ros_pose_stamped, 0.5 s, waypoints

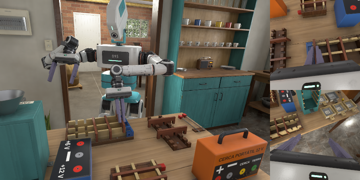R 492 -215 231, 57 0 -82, 0 -100 0, 128. L 592 182 87, 43 26 -86, 51 -86 0, 9. Base. Camera 1302 382 486, -93 -18 -31, -20 98 4
right_pose: {position: {x: 0.4923, y: -0.2151, z: 0.2314}, orientation: {x: 0.954, y: -0.001, z: 0.300, w: 0.000}}
right_gripper: {position: 0.1280}
left_pose: {position: {x: 0.5920, y: 0.1821, z: 0.0868}, orientation: {x: -0.930, y: -0.256, z: -0.253, w: 0.072}}
left_gripper: {position: 0.0089}
base: {forward: 0.0000, left: 0.0000, turn_left: 0.000}

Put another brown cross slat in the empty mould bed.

left_pose: {position: {x: 0.5920, y: 0.1817, z: 0.0654}, orientation: {x: -0.930, y: -0.256, z: -0.254, w: 0.071}}
left_gripper: {position: 0.0001}
